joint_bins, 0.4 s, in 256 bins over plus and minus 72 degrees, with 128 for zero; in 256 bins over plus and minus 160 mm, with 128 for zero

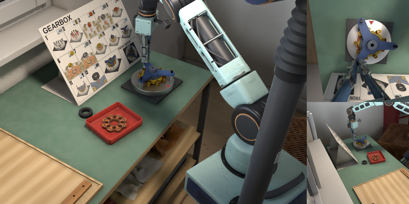R joints -3 54 -29 64 26 68 120, 651 -130 89, 1 1 -100, -57 82 0, 8. Torso joints 271. Base. Camera -346 660 903, 59 -50 -63, -62 -78 4

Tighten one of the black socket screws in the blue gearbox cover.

128 128 128 128 128 128 129 41 128 128 128 128
